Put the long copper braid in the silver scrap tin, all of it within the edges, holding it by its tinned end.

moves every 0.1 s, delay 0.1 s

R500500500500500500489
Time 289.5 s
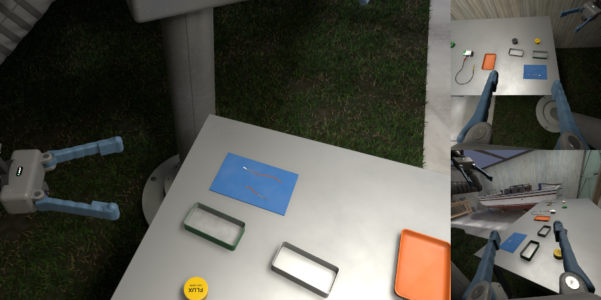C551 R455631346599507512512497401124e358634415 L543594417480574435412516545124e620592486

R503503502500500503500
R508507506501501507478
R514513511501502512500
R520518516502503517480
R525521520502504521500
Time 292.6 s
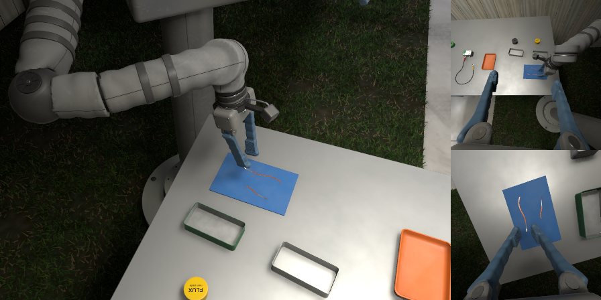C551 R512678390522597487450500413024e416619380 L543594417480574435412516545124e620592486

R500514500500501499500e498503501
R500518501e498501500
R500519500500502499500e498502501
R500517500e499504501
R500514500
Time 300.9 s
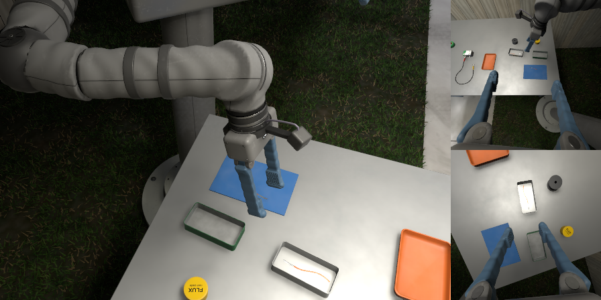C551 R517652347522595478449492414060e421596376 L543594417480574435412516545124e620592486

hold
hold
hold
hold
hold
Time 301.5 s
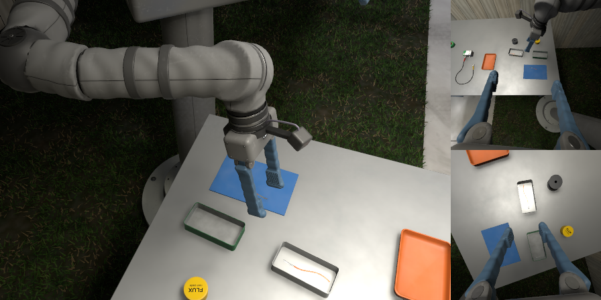C551 R517652347522595478449492414060e421596376 L543594417480574435412516545124e620592486

done
